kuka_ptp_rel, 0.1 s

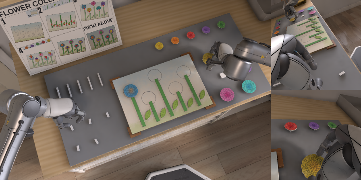R joints 69 66 -60 109 -128 78 -82, 651 -226 38, 16 24 -96, 85 -53 1, 28, tips 14 19 123, 17 81 123, 7 47 72, -11 44 64. L joints 69 93 -55 107 141 -80 -42, 485 362 149, -28 -5 -96, -18 98 0, 9, tips 17 -33 122, 18 -69 124, 7 -47 80, -11 -43 71. Torso joints 575. Base. Camera 250 194 1089, 31 -7 -95, -24 -97 0

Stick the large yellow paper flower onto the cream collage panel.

R: PTP_REL {A1 0.53, A2 0.10, A3 0.23, A4 0.15, A5 0.55, A6 0.53, A7 -0.10}
R: GRIP(13.4)
L: GRIP(9.1)
